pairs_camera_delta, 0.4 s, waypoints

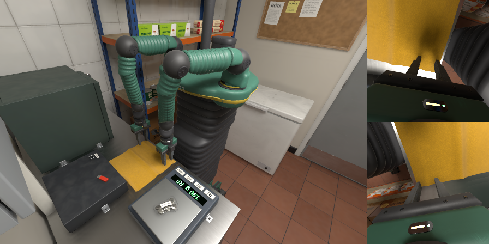R -263 122 1069, -4 82 58, -68 40 -61, 42. L -91 218 944, -3 82 57, 67 -41 62, 42. Base. Camera 742, 4 -82 -58

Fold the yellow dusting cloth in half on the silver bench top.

R: position x=-32 y=-9 z=-52 rotation rx=+0.0 ry=+0.1 rz=-0.1 grip=+1 | L: position x=-35 y=-9 z=-51 rotation rx=-0.1 ry=+0.0 rz=+0.0 grip=-1 | base forward=+0 left=+0 turn_left=+0.0
